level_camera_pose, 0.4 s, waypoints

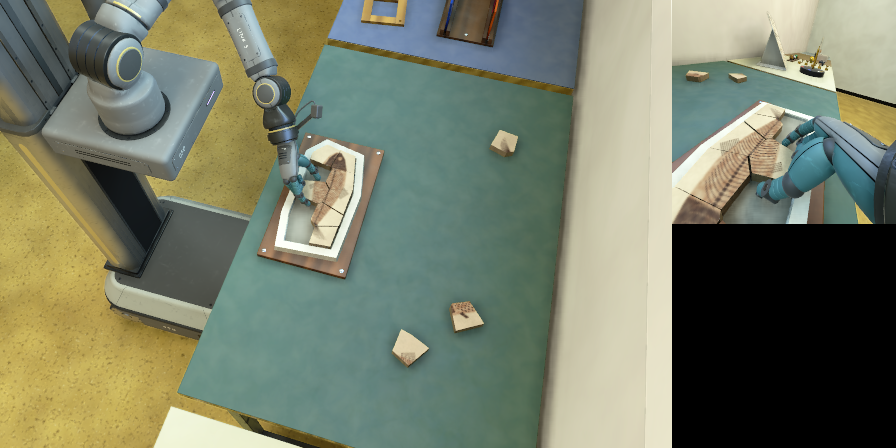R -53 988 640, 52 84 -17, -30 0 -95, 38, tips 13 5 105, 13 74 106, 5 37 62. Base. Camera 1025, 0 87 49, 100 0 0
R487747410552584483470500405038t500500500i500500500m500500500 B500500500

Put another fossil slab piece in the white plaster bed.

R492738414550586490482500402051t500491500i500509500m500500501
